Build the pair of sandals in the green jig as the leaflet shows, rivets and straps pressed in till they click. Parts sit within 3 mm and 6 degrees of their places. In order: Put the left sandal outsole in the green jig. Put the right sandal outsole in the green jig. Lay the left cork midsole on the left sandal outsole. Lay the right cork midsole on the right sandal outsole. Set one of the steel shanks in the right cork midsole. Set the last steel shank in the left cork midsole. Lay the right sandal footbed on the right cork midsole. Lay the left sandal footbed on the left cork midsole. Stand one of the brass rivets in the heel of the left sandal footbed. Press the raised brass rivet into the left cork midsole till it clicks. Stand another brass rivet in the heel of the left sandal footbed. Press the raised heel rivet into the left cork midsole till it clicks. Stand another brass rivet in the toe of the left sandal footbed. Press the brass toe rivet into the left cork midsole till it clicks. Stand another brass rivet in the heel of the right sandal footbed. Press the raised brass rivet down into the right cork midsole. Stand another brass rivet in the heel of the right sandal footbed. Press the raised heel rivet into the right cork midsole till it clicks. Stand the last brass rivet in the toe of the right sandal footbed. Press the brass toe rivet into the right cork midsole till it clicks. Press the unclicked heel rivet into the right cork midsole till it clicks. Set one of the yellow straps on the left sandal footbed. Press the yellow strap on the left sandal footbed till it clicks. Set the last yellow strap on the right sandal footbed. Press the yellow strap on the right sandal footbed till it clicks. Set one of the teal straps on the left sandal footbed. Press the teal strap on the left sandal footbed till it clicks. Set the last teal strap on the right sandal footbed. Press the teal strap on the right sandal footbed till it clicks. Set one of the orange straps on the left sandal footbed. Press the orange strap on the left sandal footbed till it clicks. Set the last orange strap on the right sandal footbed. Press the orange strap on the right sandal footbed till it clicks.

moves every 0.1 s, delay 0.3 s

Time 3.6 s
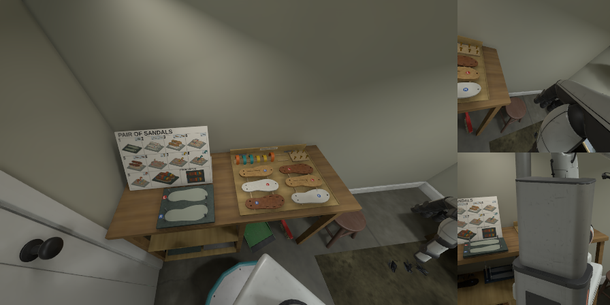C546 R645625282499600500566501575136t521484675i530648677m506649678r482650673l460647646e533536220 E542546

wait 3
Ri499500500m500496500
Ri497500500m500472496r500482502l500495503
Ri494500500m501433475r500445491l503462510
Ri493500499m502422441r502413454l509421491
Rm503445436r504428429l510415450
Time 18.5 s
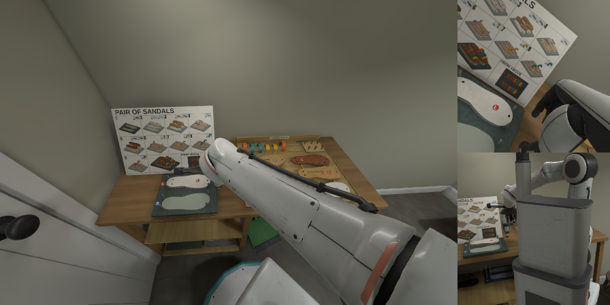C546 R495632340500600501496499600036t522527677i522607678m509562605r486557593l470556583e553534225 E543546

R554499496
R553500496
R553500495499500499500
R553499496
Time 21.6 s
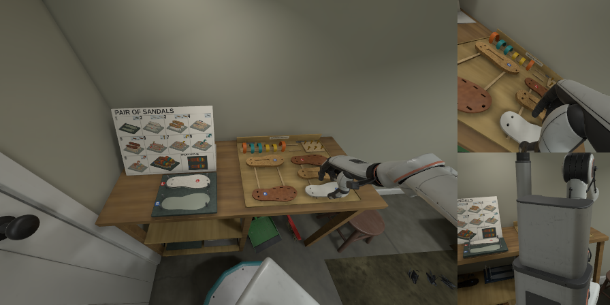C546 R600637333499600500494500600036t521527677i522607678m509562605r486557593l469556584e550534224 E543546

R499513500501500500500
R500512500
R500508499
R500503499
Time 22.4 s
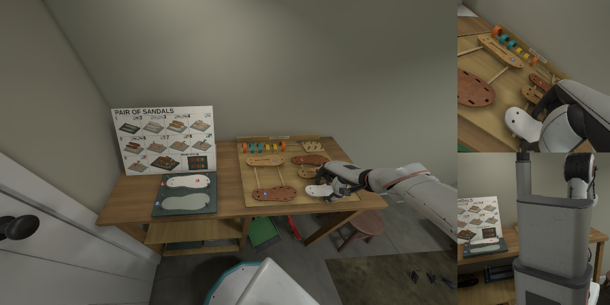C546 R599644333500600500493500600036t521527677i522606678m509562605r486557593l469556584e552534226 E543546

Rt500509500i500492500
Rt500513500i500489500
Rt500513500i500489500
Rt500506498i500497499m500500499
Rt501514496i502487497m500500496r500500497l501500497
Rt502523493i503478494m500499495r500500496l501501496
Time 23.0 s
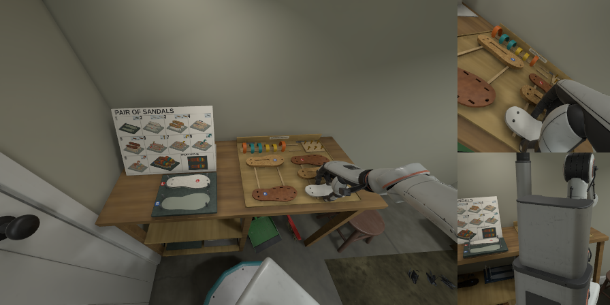C546 R599644333500600500493500600030t521531677i522602678m509562605r486557593l469556584e552534226 E543546

Rt502525494i503475494m500500495r500500496
R500498499t502526494i503474494m500500495r500500496l501501496
R500491499t502525494m500500496r500500496
R500482499m500500496r500500496l501501497
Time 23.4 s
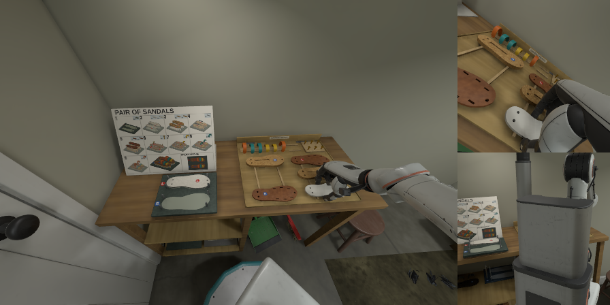C546 R599644333500600500493500600027t521533676i522601678m509562602r486557591l470556582e552534226 E543546

R498474500i503475493m500500496r499501496l500501497
R493469500
R477474501m500500496r500501496l500501497
R461483503m500500496l500501497
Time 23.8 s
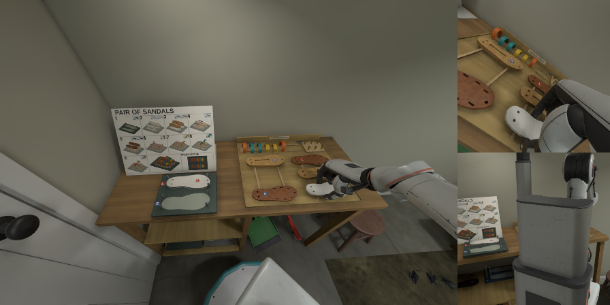C546 R599641333500600500493500600027t521533676i522601678m509562597r486557586l470557578e551534225 E543546

R451491503m500501496r500501497
R449496503
R447499503m500502499r499502498l500501499
R446500502
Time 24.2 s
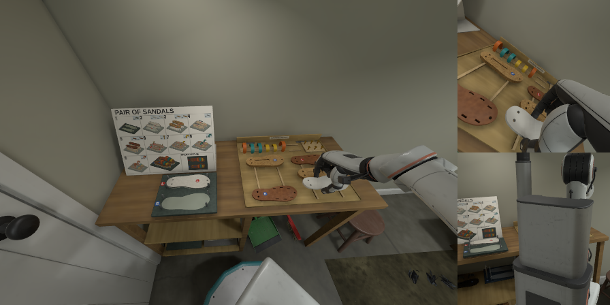C546 R590630334500600500494500600027t521533677i522600678m509562592r486558582l470559574e546534217 E543546

R447500500
R446499499
R448499498
R447500496
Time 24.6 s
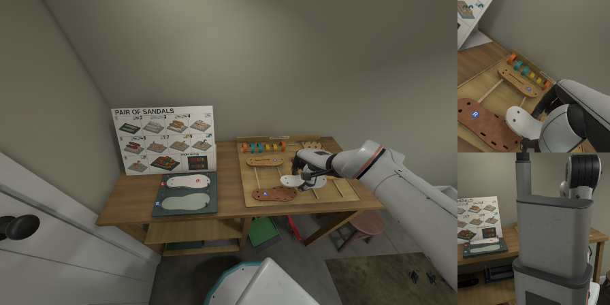C546 R567630335501600500494500600028t521533677i522600678m509564589r486560580l469560572e547536207 E543546

R447499494
R447499493500499502500
R448500491
R447500490
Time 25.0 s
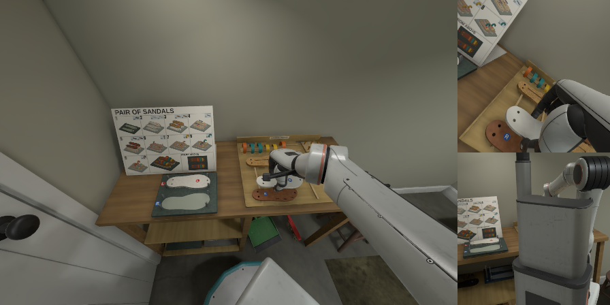C546 R541630334502600500493500600028t521533677i522600678m509564589r486560580l469560572e555537202 E543546

R447500491
R447500491
R448500491
R449500490
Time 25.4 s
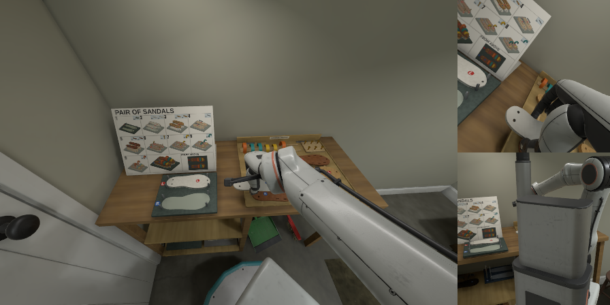C546 R521630331502600500493500600028t521533677i522600678m509564589r486560580l469560572e560537204 E543546

R449500491
R448500491
R448500490
R449500490
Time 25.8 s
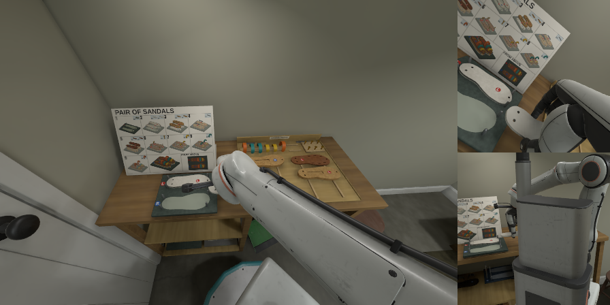C546 R498630327502600501493500600028t521533677i522600678m509564589r486560580l469560572e562535213 E543546

R451500491
R455500492
R461502493
R468505495
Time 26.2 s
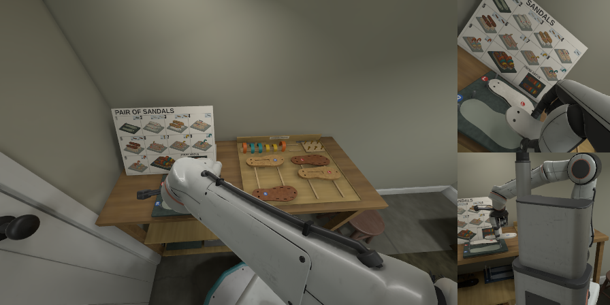C546 R475630323502600501493499600028t521533677i522600678m509564589r486560580l469560572e555534224 E543546

R479510497
R490512498
R497507499
hold
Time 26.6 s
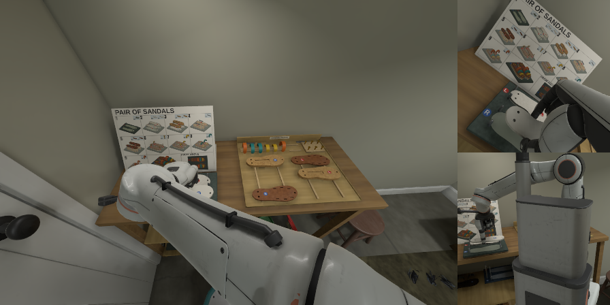C546 R457631319502600500493500600028t521533677i522600678m509564589r486560580l469560572e545534231 E543546

R502499500
R502500500500500501500
hold
hold
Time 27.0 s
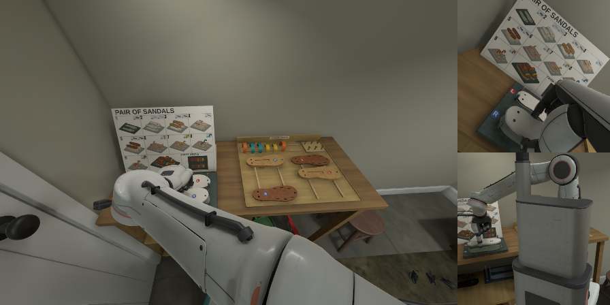C546 R454634319501600500493500600028t521533677i522600678m509564589r486560580l469560572e542535233 E543546

hold
R501499499
hold
R502498500
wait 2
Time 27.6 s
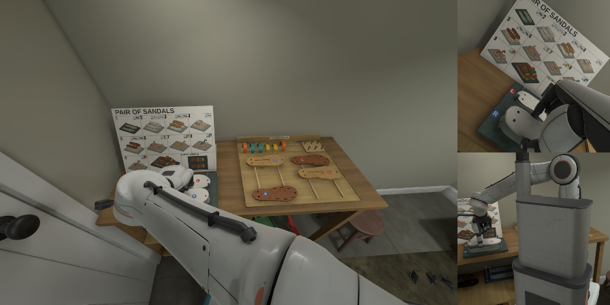C546 R454635319500600500493500600028t521533677i522600678m509564589r486560580l469560572e543534233 E543546

hold
R501503499500499501500
R501507499500499503500
R501510500
R501511500
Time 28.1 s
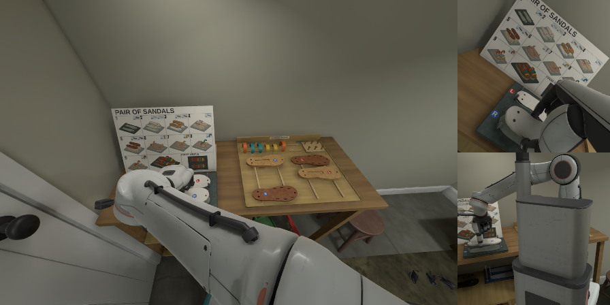C546 R454634319500600500493500600028t521533677i522600678m509564589r486560580l469560572e543534233 E543546

R501511500
R501510500
R501510499
R501508499
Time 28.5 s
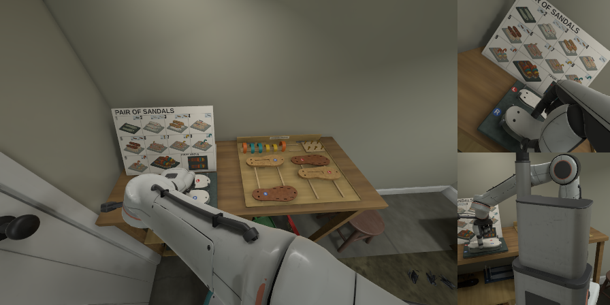C546 R454639319498600500492500600028t521533677i522600678m509564589r486560580l469560572e543535233 E543546

R501504499
hold
hold
Rt501513498i501487498
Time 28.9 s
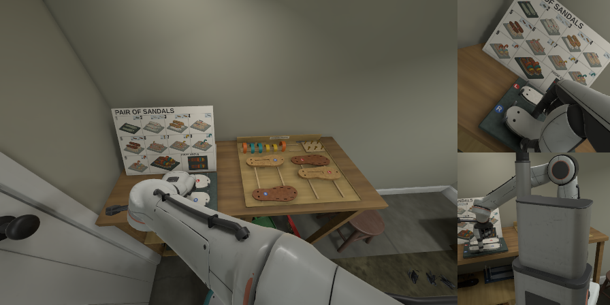C546 R454643319498600500492500600028t521533676i522601678m509564589r486560580l469560572e541535234 E543546

Rt500501500i500500501
Rt500499500i500501500
Rt500498500i500501500
Rt500498500i500502500
Rt500497500i500502500
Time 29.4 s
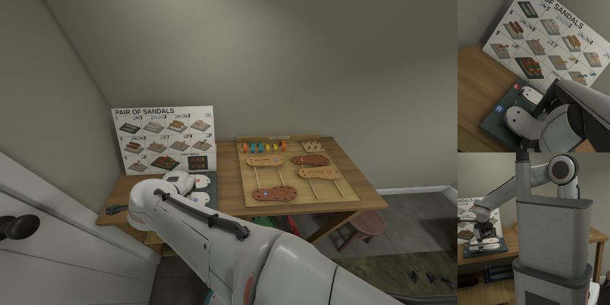C546 R454642319497600500492500600030t521532677i521602679m509564589r486560580l469560572e541535234 E543546

Rt500495500i500504500
Rt500494500
Rt500494500i500504499
Rt500495500
R501499500t501495501i501503500
R501490500t500495501i500499501r501500500l499500500
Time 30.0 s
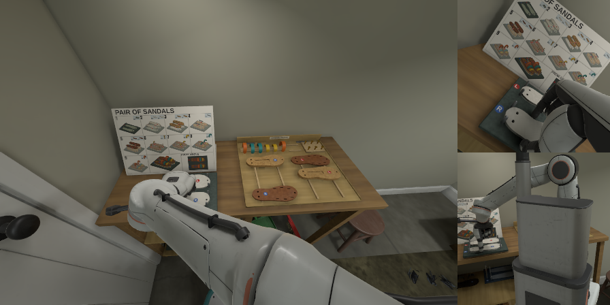C546 R454643319497600500492500600034t521529676i521605678m509564589r486560580l469560572e541535234 E543546

R504480500t500498501
R509473501t500502500m500498507r500500505l500497504
R521475505m500499508r500498505l502495506
R535483509t500502500m500500508r499498511l501498505
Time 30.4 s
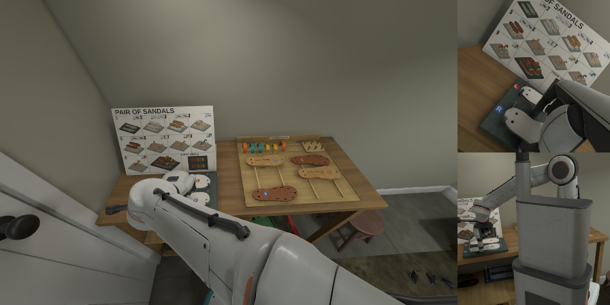C546 R454641319498600500492500600041t522524677i522608678m509564589r486560580l468560572e542535234 E543546

R546492511m500500508l502497505
R551497512t500501500m500499507l502498504
R552499512m500499506r500500503l501498504
R553499512r500500503
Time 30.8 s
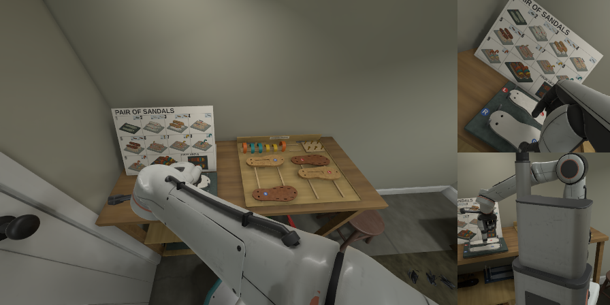C546 R465631322497600500492500600037t521526677i521606678m509563598r486557588l469556578e552534226 E543546

R551499512l500501502
R552499513501501498500m500500501
R552500513l501501502
R552499512
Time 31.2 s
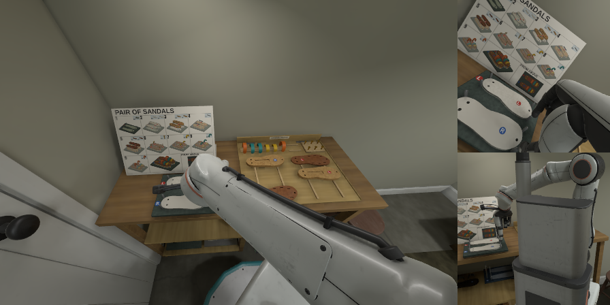C546 R484631327497600500491500600036t521526677i521606678m509562604r486557593l470554582e558534219 E543546

R552499512l500501501
R552499512
R553500512500501498500
R552499512
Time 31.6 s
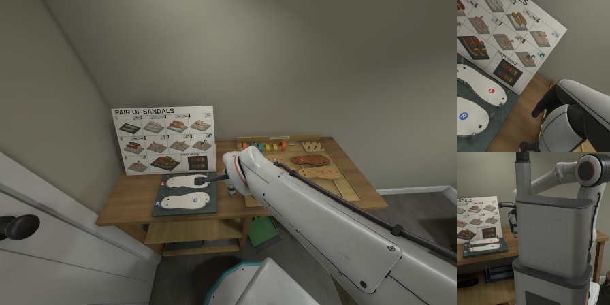C546 R507631333497600500492500600036t521526677i521606678m509562605r486557594l470555584e559535212 E543546

R552499512
R553499513
R553500513
R552500512500500498500
